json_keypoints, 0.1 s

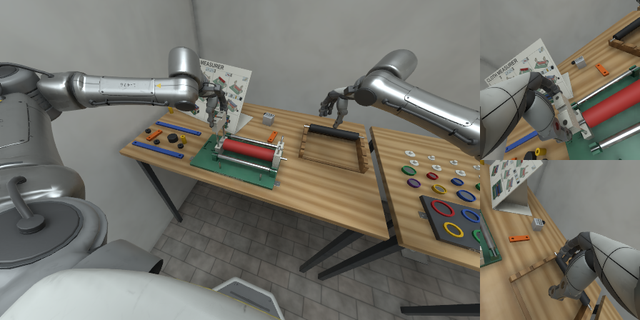R 759 -97 183, 0 0 -100, 87 50 0, 64, tips 12 11 134, 25 91 136, 7 91 136, -11 92 131. L 618 303 185, 0 -2 -100, -100 -2 0, 78, tips 11 -5 134, 26 -99 135, 7 -99 135, -11 -47 60. Base. Camera 131 29 540, 64 24 -73, 35 -94 0
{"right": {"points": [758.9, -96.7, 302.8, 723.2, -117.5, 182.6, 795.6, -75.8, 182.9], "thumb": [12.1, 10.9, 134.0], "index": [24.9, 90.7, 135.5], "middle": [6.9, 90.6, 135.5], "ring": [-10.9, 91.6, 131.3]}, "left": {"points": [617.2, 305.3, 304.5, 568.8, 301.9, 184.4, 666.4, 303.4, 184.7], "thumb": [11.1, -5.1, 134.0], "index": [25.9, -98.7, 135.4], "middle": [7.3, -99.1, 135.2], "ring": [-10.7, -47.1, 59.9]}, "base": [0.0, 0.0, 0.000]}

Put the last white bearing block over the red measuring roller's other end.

{"right": {"points": [758.9, -96.9, 302.5, 723.1, -117.7, 182.3, 795.7, -75.8, 182.7], "thumb": [11.9, 10.9, 133.9], "index": [24.8, 90.8, 135.5], "middle": [6.9, 91.0, 135.6], "ring": [-10.9, 91.5, 131.3]}, "left": {"points": [617.8, 305.3, 298.8, 576.6, 302.1, 178.8, 659.7, 303.5, 179.0], "thumb": [12.1, -44.1, 128.0], "index": [24.7, -78.1, 134.3], "middle": [6.6, -79.1, 133.0], "ring": [-10.6, -46.5, 60.3]}, "base": [-0.1, 0.0, 0.000]}
